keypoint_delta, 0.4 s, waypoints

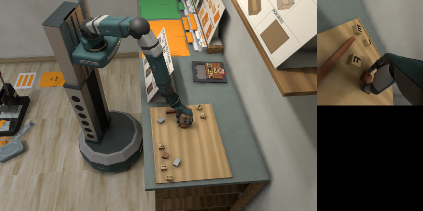R 151 1143 801, -5 93 -36, 99 0 -13, 25, tips 16 19 125, 15 75 125, 6 44 75. Base. Camera 1172, 0 77 63, 100 0 0

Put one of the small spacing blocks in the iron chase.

R500500500509500499492500501t500506500i500495500m500500499 B500500500
